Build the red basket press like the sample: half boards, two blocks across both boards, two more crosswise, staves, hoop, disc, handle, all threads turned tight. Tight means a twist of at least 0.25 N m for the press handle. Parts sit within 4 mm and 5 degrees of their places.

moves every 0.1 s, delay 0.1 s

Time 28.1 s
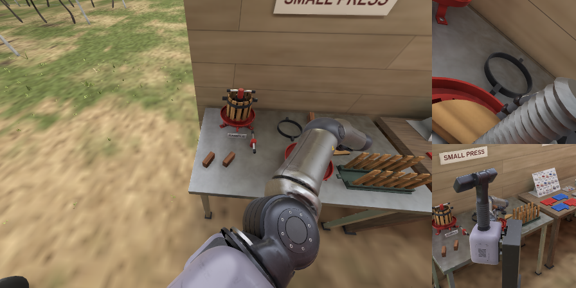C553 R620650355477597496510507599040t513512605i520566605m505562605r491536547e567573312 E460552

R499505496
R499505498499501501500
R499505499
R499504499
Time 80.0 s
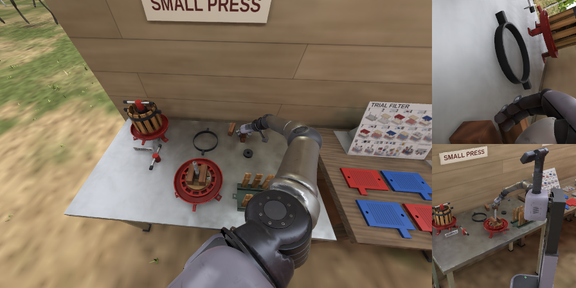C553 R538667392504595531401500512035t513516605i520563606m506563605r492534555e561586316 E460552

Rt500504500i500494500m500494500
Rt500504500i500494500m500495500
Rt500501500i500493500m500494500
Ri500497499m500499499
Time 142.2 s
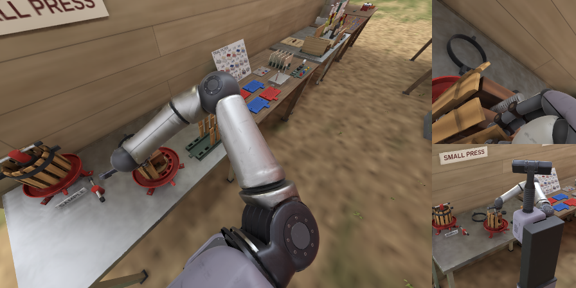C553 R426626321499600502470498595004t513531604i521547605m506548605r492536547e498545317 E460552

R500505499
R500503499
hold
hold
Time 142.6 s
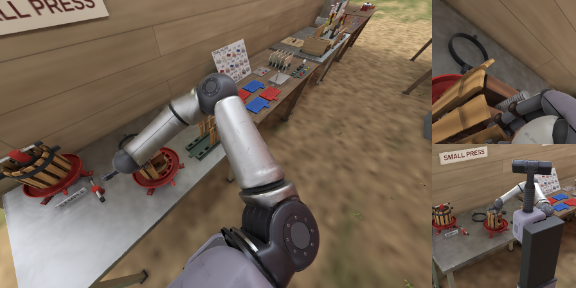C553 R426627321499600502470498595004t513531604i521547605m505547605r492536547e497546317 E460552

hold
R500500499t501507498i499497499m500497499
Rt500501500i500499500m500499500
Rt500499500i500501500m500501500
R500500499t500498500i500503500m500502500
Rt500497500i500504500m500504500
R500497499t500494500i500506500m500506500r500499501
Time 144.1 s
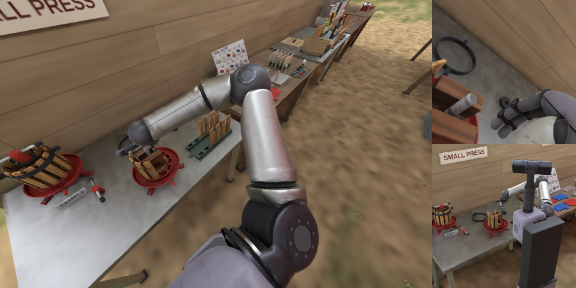C553 R438615339499600501457499590020t513523605i520555606m506556606r492534555e521544322 E460552

R538505559500488500500e545519505
R538508559501488499500e537519503
R538513558500488499500e531520502
R537515558500488500500e522521503
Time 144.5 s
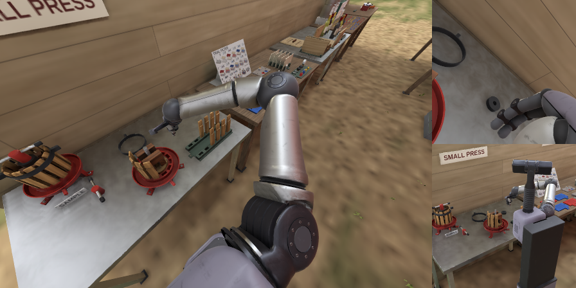C553 R450616358499600500446500584020t513523605i520555606m506556606r492534556e533549323 E460552

R537518557500488500500e516524504
R536520557501488500500
R536521556501489499500
R534523553501489499500
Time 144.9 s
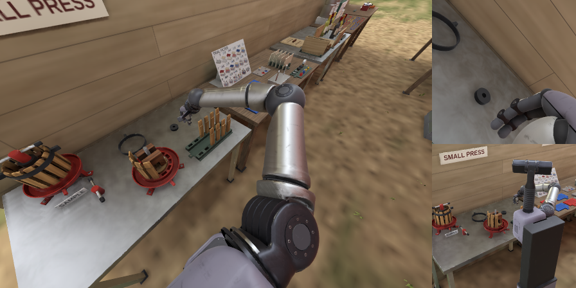C553 R463623379499600499435500576020t513523605i520555606m506556606r492534556e539557324 E460552

R526528541501491500500
R517534526501494500500
R508535512
R503531503t500505500i500495500m500495500
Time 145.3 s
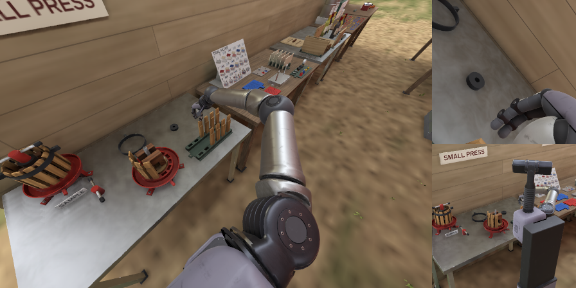C553 R473633394500600499427500568020t513523605i520555606m506556606r492534556e537566326 E460552

R500520499t500506500i500494500m500494500
Rt500506500i500494500m500494500
Rt500506499i500494499m500494499
Rt500506500i500494500m500494500
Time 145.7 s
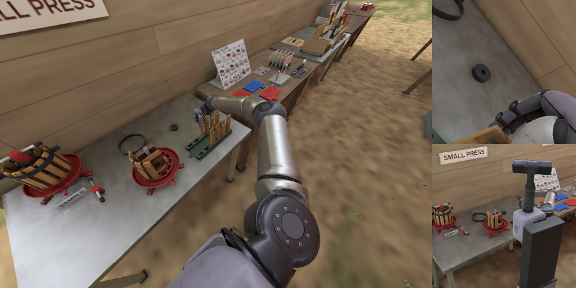C553 R474641396500600500426500568009t513528605i520550606m506550606r492534556e535570327 E460552

Rt499501500m500494500
Rt500505499i499498499m499498499
R500500499t501510496i499497498m499497497r500500498
Rt501515494i499496497m499497496
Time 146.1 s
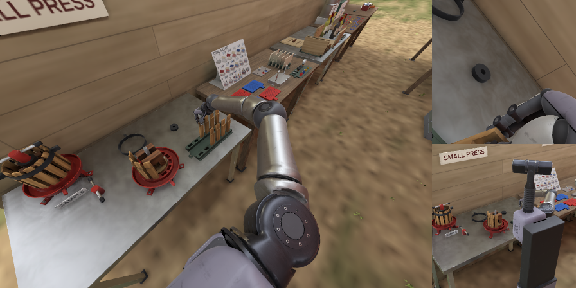C553 R473641396500600500426500568005t513529605i520546606m505547606r492534556e535570327 E460552

Rt501513495m500495497r500500497
Ri499493498m500493498
Rm500493498r500500498
R499496498r500500498
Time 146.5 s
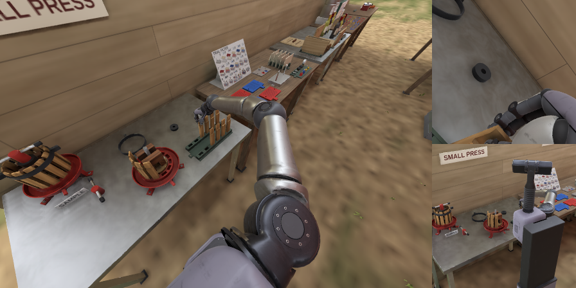C553 R474642396500600500426500568004t513531604i520547605m505547605r492534553e535571327 E460552

R499484498
R499471496r500500498e509489498
R494462483
R487462467r500500498
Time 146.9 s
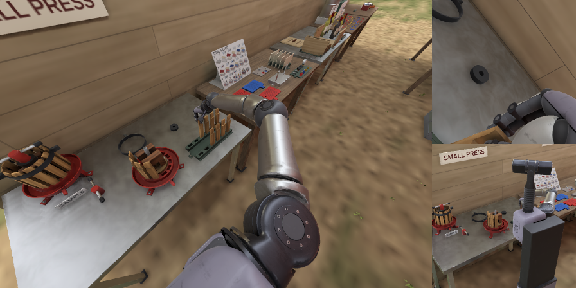C553 R473636395500600500426500568004t513530604i520546606m506547606r492534550e537567326 E460552

R479470448
R474479436e518477491
R471485429m499494497r500501499e514482492
R470487427e508486494
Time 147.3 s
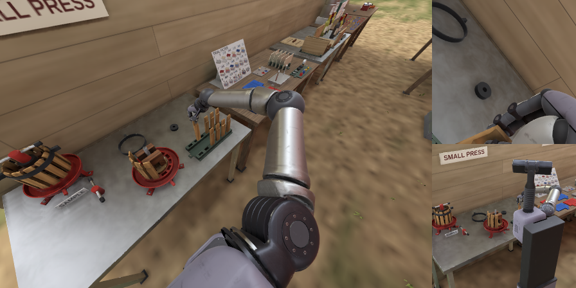C553 R467627381500600500426500567004t513531604i520546606m506547606r492534549e542560324 E460552

R469488427500500501500
R469488427
R469488427t502512496r500501499
R470487428e481486501
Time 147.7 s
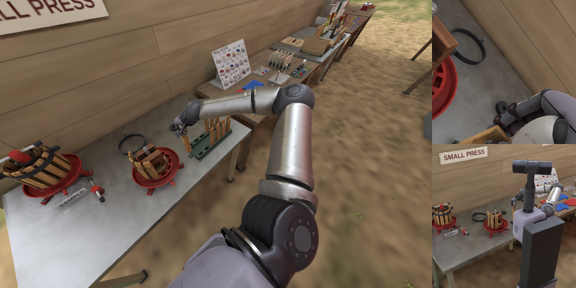C553 R455622353499600501426499567004t513531604i520546606m505547606r492535548e542553322 E460552

R470487428
R469489431
R467495446500499500500
R465502466
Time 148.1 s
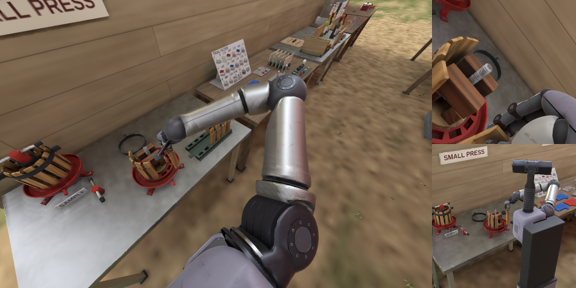C553 R446618331499600501426499568004t513531604i520546606m505547606r492536547e535549322 E460552

R468508489
R474511505
R484508509500500501500
hold
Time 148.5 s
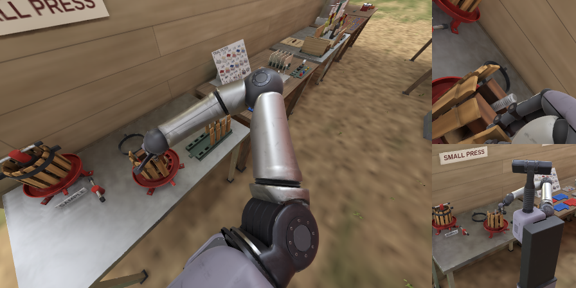C553 R436620324500600501426499567004t513531604i520546606m505547606r492536547e522546323 E460552

R498500501
Rt501512496i498493497r500501500
hold
hold
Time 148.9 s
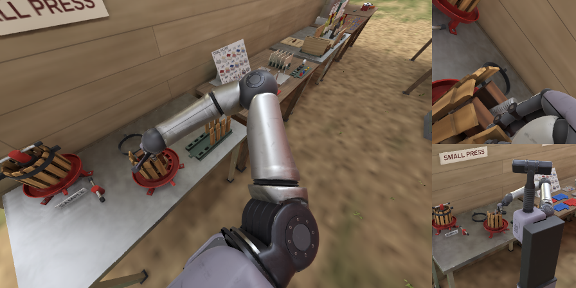C553 R433621325499600501426498567004t513530604i520546606m505547606r492536547e520547323 E460552

R498500501
R496500502
R495500503
R496501501
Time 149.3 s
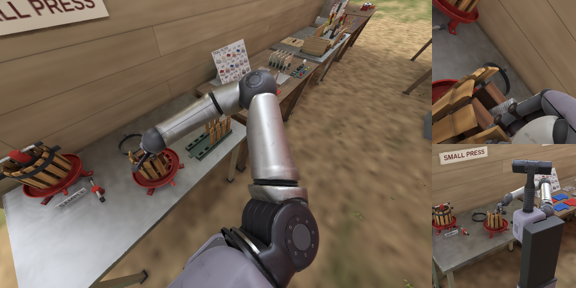C553 R433621326499600501426498567004t513530604i520546605m505547606r492536547e519547323 E460552

R498503500
R499505499
R500505499
R500506498
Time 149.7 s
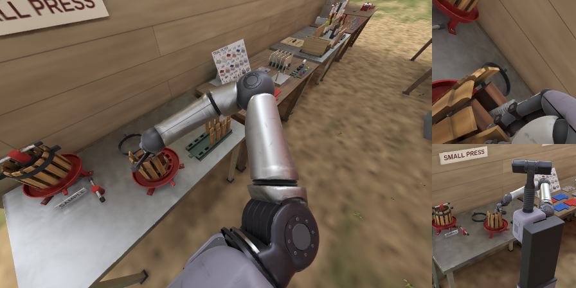C553 R432623327499600501426498567004t513530604i520546605m505547606r492536547e518548323 E460552

R501506498e501506502
R502506497
R502506498
R502505497
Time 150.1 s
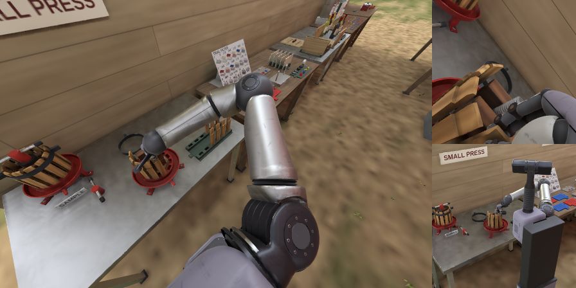C553 R432625326499600501426498567004t513530604i520546605m505547606r492536547e518549324 E460552

R501506497
R501505497
R501504498
hold
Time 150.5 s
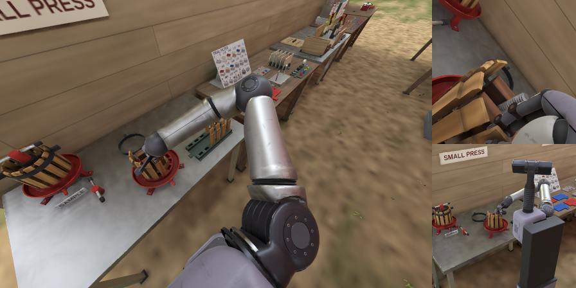C553 R433627326499600501426498567004t513530604i520546605m505547606r492536547e518550324 E460552

hold
hold
Rt501509498i499495498m500495498
R499500499t500503499i500498499m500498499
Rt500499500i500501500m500501500
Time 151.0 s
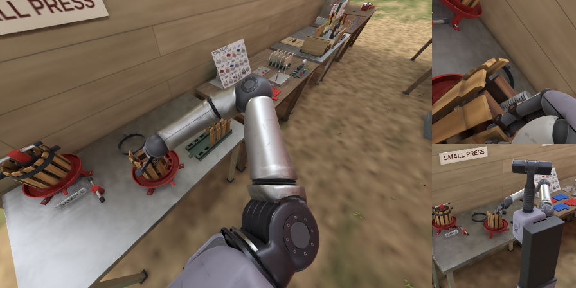C553 R433627326499600501426498567004t513530605i520546605m505547606r492536547e518551324 E460552

Rt500498500i500502500m500503500
Rt500497500i500504500m500504500
R500497499t500496500i500505500m500504500
R502487500t500496500i500507500m500506500r500498504
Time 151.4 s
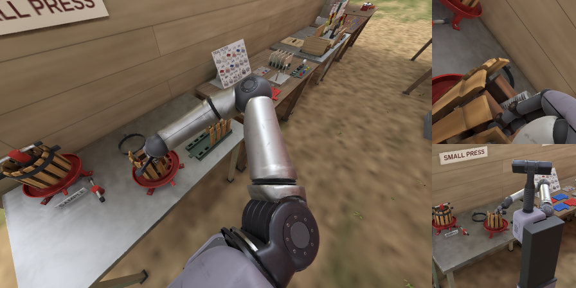C553 R433628326499600501426498567010t513527605i520549605m505550606r492536547e518551324 E460552

R507478505r500499504
R521478518r500499504
R536486533r500499504
R547494544r500499504e555511499
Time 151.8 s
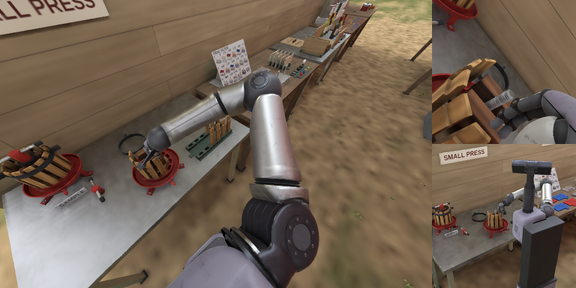C553 R438622330499600501426498567019t513524605i520555605m505555606r492535551e523548324 E460552

R551498548
R551501549499501499500
R551503548r500500501
R550506548
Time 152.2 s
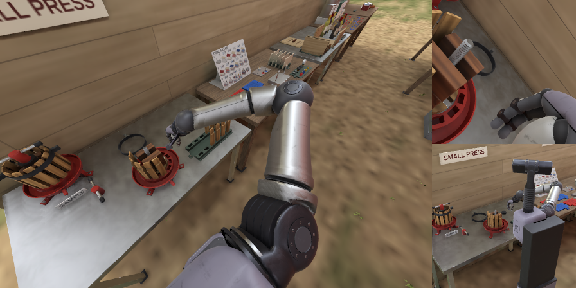C553 R455622347499600500426499567019t513524605i520555605m505555606r492534555e542553322 E460552

R551508548
R551510548e531522490
R551511547
R550513546
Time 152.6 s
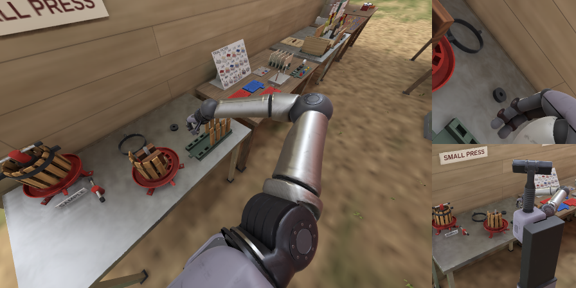C553 R473624364499600500426499568019t513524605i520555605m505555606r492534555e555559319 E460552

R547516544500500499500
R536523534
R523531523
R511533511
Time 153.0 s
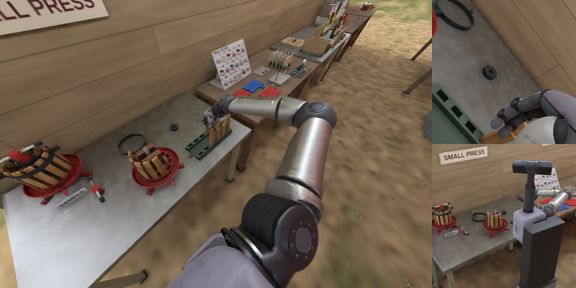C553 R489633379500600499426500568019t513524605i520555605m505555606r492534555e559565317 E460552

R504530504t500506500i500496500m500495500
R500520499i500495500m500494500
R500510498t500506500i500495500m500494500
Rt500506500i500494500m500494500
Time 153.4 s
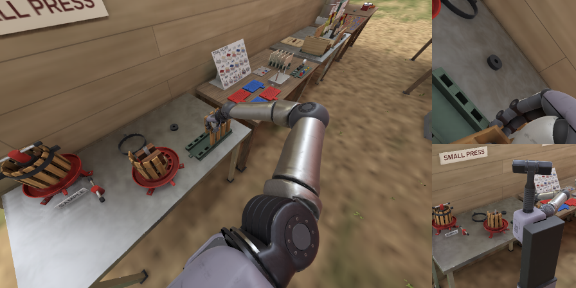C553 R490641380500600499426500568010t513528605i520552605m505551606r492534555e557566319 E460552

R499500499t500506500i500494500m500494500
Rt500501499i500494499m500499499
Rt500506498i499498499m500497498
Rt501511496i499497498m500496497r500500499
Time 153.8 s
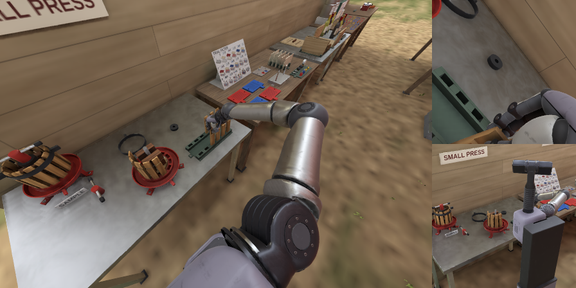C553 R490641381500600500426500568006t513529605i521547606m505548606r492534555e557566319 E460552

Rt502515495i498496498m499494497r500500497
R500499499
Rm499493497
Ri499494498r500500498
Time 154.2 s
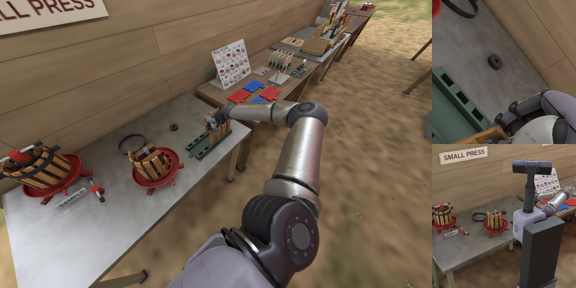C553 R490641381500600500426500568004t513532605i519548605m505547605r492534553e557566319 E460552

R499496499r500500498
R499485499
R498471497t501513495m500494497r500500498
R489462487500496500500
